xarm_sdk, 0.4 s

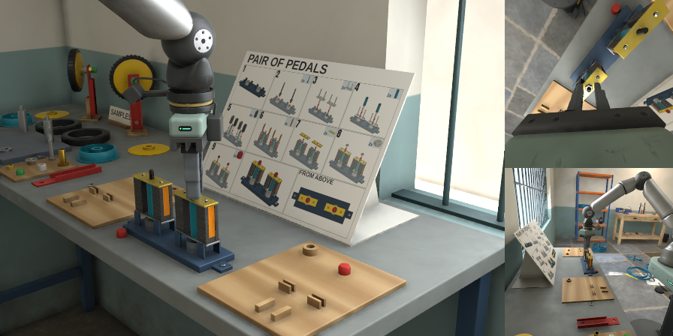R 486 -271 875, 0 0 -100, 72 70 0, 20. Camera -54 -1015 1196, 63 71 -30, 75 -67 -1
arm.set_servo_cartesian([486.2, -271.0, 875.2, -179.9, 0.1, 134.2])
arm.set_gripper_position(158)

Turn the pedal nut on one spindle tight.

arm.set_servo_cartesian([486.5, -270.7, 875.4, -179.9, 0.1, 133.8])
arm.set_gripper_position(65)
